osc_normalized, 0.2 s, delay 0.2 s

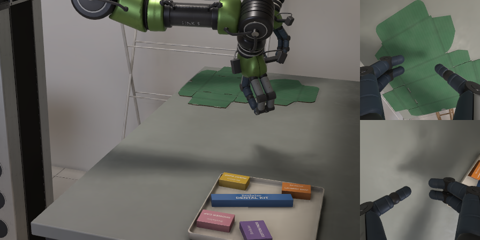R 594 -128 112, 21 -1 -98, 49 -86 11, 29, tips 0 -24 130, 12 22 131, -12 22 131. L 585 387 118, 16 0 -99, -58 -81 -10, 55, tips 0 36 140, 12 -36 142, -12 -36 142. Base. Camera 701 -1410 558, -21 91 -35, 97 23 2

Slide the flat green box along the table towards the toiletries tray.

[-0.023, -0.039, 0.057, 0.085, 0.006, -0.209, 0.62, 0.000, 0.010, -0.002, 0.000, -0.008, -0.001, 0.000, -0.008, -0.001, -0.067, 0.121, 0.040, -0.037, -0.016, 0.194, 0.01, 0.000, -0.001, -0.007, 0.000, 0.004, -0.010, 0.000, 0.004, -0.010, 0.000, 0.000, 0.000]
